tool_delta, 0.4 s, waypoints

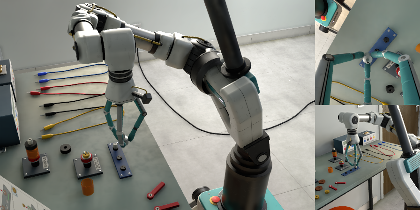R -90 711 844, 0 100 0, -90 0 -43, 20, tips 0 -16 199, 14 8 199, -15 8 199. Camera 766, 0 57 82, 100 0 0

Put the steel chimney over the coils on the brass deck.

R503574473500500437486t500504499i493497498m506496498
